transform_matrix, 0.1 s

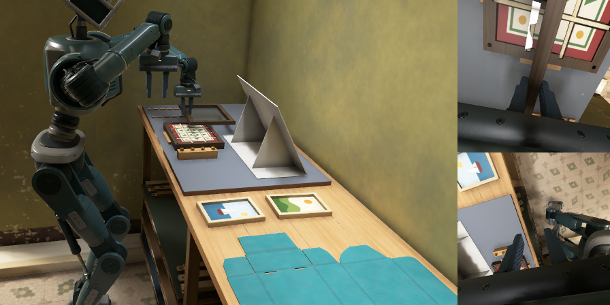R 290 -318 1187, -1 1 -100, -99 -14 0, 35. L 423 269 940, 1 0 -100, -99 -16 0, 20. Base. Camera 286 -1722 1590, 16 91 -38, 99 -13 8
right matrix: 0.144 -0.990 -0.006 0.290 -0.990 -0.144 0.007 -0.318 -0.008 0.005 -1.000 1.187; gripper: 0.035
left matrix: 0.156 -0.988 0.005 0.423 -0.988 -0.156 -0.004 0.269 0.005 -0.004 -1.000 0.940; gripper: 0.020
base: 0.000 0.000 0.000

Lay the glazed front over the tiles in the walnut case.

right matrix: 0.144 -0.990 -0.005 0.290 -0.990 -0.144 0.007 -0.319 -0.008 0.004 -1.000 1.187
left matrix: 0.160 -0.987 0.006 0.394 -0.987 -0.160 -0.004 0.237 0.005 -0.005 -1.000 0.941; gripper: 0.000
